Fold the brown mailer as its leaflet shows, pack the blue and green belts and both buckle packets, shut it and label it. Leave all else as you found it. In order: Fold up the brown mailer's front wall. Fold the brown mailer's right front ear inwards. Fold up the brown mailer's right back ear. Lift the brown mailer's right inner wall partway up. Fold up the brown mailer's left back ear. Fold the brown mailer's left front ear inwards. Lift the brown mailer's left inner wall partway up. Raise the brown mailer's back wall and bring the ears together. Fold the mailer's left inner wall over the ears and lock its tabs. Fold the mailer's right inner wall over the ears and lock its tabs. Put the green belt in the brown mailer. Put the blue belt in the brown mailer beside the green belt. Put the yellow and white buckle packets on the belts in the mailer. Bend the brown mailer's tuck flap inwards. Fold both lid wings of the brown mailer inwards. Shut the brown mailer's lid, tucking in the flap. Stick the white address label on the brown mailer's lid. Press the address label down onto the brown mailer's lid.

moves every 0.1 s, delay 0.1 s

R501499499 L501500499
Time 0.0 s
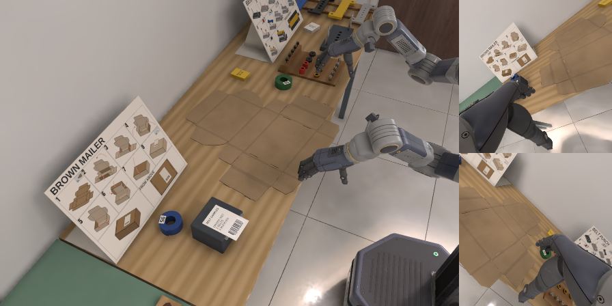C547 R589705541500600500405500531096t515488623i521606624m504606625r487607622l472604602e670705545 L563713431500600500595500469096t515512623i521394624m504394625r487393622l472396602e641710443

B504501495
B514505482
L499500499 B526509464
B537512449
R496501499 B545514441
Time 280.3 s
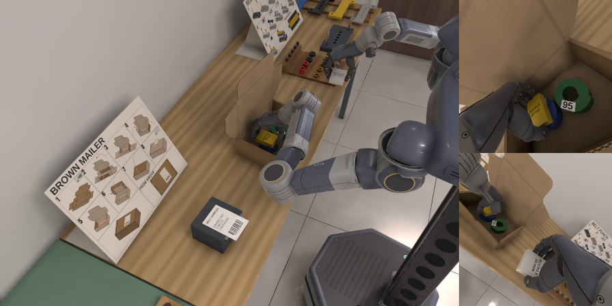C547 R592709542500600500406500535046t515515625i521575625m504575625r487575621l473572609e687683557 L530747502491599489582501443071t516494624i522408626m504408626r488414620l472412609e530704418

Lt500510500i500491500m500492500r500487501l500492498
Lm500492500r500486500l500492497
Li499496500m500497500r500487500l499492497
Lt499502500i499502500m500501500r500497500
Li500504500m500503500r500502501
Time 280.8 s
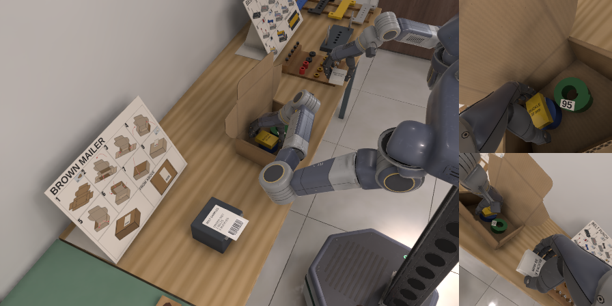C547 R592709542500600500406500535046t515515625i521575625m504575625r487575621l473572609e688683557 L530747502492599489582500443088t515504624i521400626m504401626r487398621l472402606e530704418

Lr500504501
L501497499
L501487499
R499500498 L500474498i500499500
R489503493500501500500 L499462493e492483501
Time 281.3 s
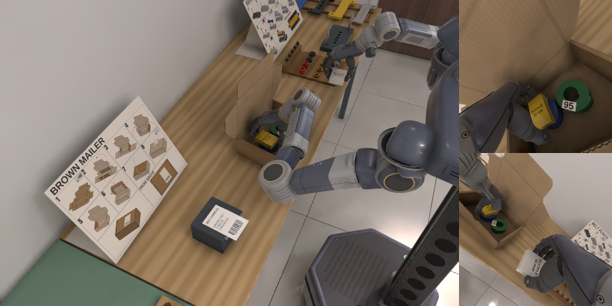C547 R592709542500600500406500535046t515515625i521575625m504575625r487575621l473572609e687683557 L530741502492599489582500443086t515504624i521403626m504403626r487402622l472402606e530702419

R478507488500503500500 L497457486501501500500e490481493
R465511482501505500500 L491462469502504499500e491488471
R456514477501506500500t500512499i499494500m500496499r501499500 L485471452502507497500e494496448
R450516474500507500500 L483476444502507497500e499501437
R448517473500508500500 L484478442503507497500e507503436
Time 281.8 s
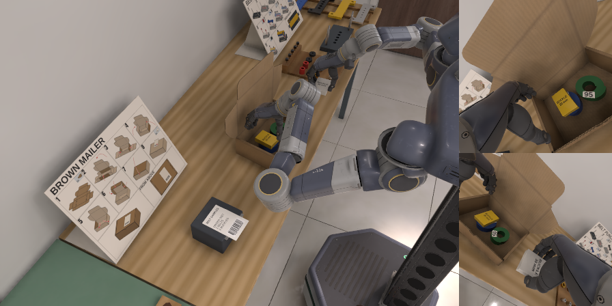C547 R571716532500600500410501544045t515515625i521575626m504575625r487576622l473572609e660681563 L525723483494600493577500436087t515504624i521402626m504403626r487402622l472402606e526697399

R449517474500508501500 L485478443503508497500e514504436
R449517474501507501500 L485478445503508498500e520504440
R451520475501507500500 L486480448502507498500e523504449
R456525478500506500500 L488482453502506497500e523504459
R472532486500504501500 L490486463502505498500e519503471
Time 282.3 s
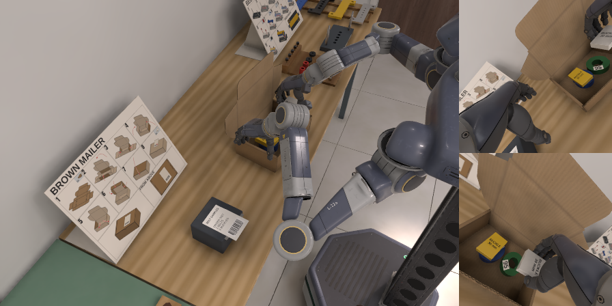C547 R544728519501600500417501556045t515515625i520575626m504575625r488576622l473572609e625683556 L517712455499600499567500426087t515504624i521402626m504403626r487402622l472402606e537699368

R489537494 L493490474501503499500e513501481
R498535499 L498494488
R501528501
R502521501 L501499500
R502516501
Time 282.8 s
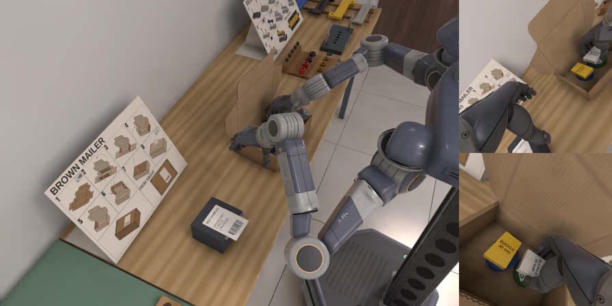C547 R540745517500600500418500557045t515515625i520575626m504575625r488576622l473572609e623692553 L515709448500600500565500424087t515504624i521402626m504403626r487402622l472402606e540700362

R501508500
R501502500
hold
hold
L501500501500501500500
Rt501508499i500495499m501497499r500499500 Lt500496500i500503500m500503500r500503500l500503501
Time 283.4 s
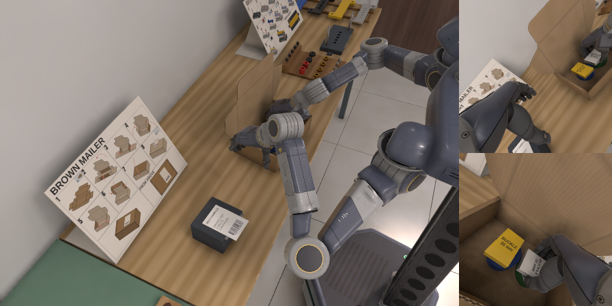C547 R540747517500600500418500557045t515515625i520575626m504575625r488576622l473572609e624693552 L514709448500600500565500424087t515504624i521402626m504403626r487402622l472402606e540700362

Rt500503500i500498500m500499500 Lt500488500i500511500m500511500r500511500l501510504
Rt500499500i500501500m500501500r500501500l500501500 Lm500511500r500511500
Rt500498500i500502500m500502500r500503500l500503500 Lt500490500i500510500m500511500r500511500l500509502
Rt500497500i500504500m500504500r500504500l500504500 Lt500490500i500510500m500512500r500511500l500512501
Rt500496500i500504500m500504500r500505500l500505500 Lt500490500i500511500m500512500r500511500l500510500
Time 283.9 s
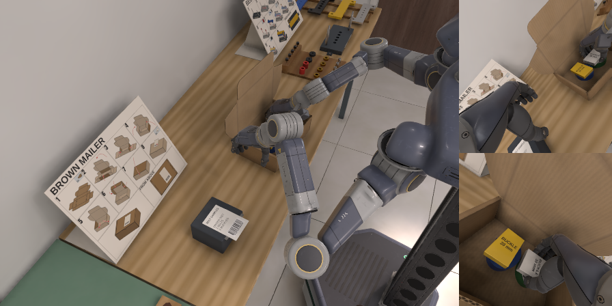C547 R540747517500600500418500557049t515513625i520577626m504577625r488577622l473573609e624693552 L514709448500600500564500423061t515491625i521415626m504415626r488415622l473414610e540700362

Rt500489499i500511499m500509500r500510500l500513500 Lt500490500i500511500m500511500r500511500l500510500
Rt500489499i500509499m500508500 Lt500492500i500506500r500505500l500503500
Rt500494499m500507500 Lt500497500i500504500r500504500l500503500
Rt500501500i500501500 Lt500497500
Rm500501500l500502500 Lt500497499i500504499m500501499
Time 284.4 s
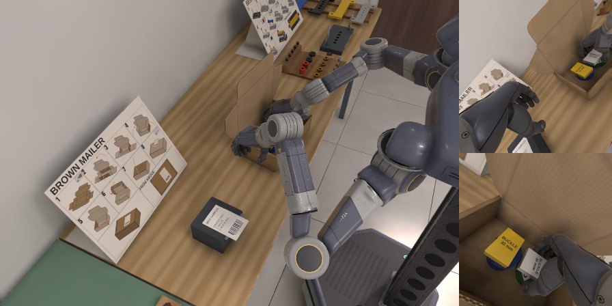C547 R540748517500600500418500557069t515503624i521588625m504587625r488588622l473587609e624694552 L514709448500600500564500423038t515480625i521427626m504428626r488426622l473424610e540700362

Lt500499500i500501500m500500499
R501497500l500502500 L502498502
R501485500e498490502 L504493512501498502500i500499500m500499500
R502472501499500501500e500484505 L506485525502496503500
R507466507495501505500 L508475539502497503500
